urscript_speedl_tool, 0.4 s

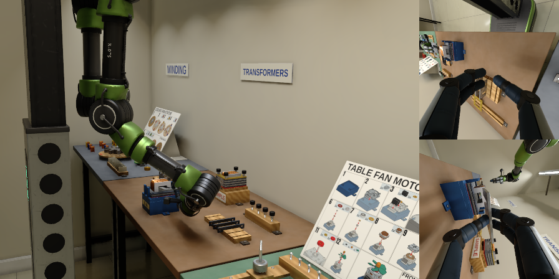R -102 406 1327, -40 -3 92, 5 -100 -1, 0, tips 0 -7 144, 12 8 146, -12 8 146. L -366 348 1800, 28 76 -58, -34 64 69, 13, tips 0 16 146, 12 -14 147, -12 -14 146. Base. Camera 1340, 0 17 98, 100 -2 0

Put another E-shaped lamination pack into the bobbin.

speedl(in_tool([0.010, -0.024, 0.050, -0.01, 0.04, -0.03]), a=5) # right
rq_move(255) # right
set_thumb([0.000, 0.000, 0.000]) # right
set_index([0.000, 0.000, 0.000]) # right
set_middle([0.000, 0.000, 0.000]) # right
speedl(in_tool([0.000, 0.000, 0.000, 0.00, 0.00, 0.00]), a=5) # left
rq_move(230) # left
set_thumb([0.000, 0.000, 0.000]) # left
set_index([0.000, 0.000, 0.000]) # left
set_middle([0.000, 0.000, 0.000]) # left
set_base([0.000, 0.000, 0.000])
